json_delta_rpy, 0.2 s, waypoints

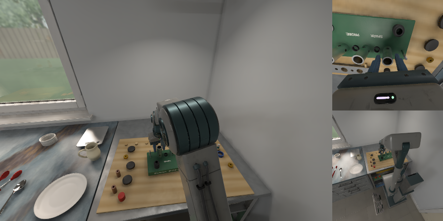R 536 101 1002, 10 2 -99, -20 98 0, 42. Base. Camera 14 137 1538, 87 -13 -48, -14 -99 0

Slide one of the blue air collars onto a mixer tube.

{"arm": {"position": {"x": -3.9, "y": -8.2, "z": 36.6}, "rotation": {"roll": 0.0, "pitch": 0.4, "yaw": 0.0}}, "base": {"forward": -0.3, "left": 0.0, "turn_left": 0.0}}
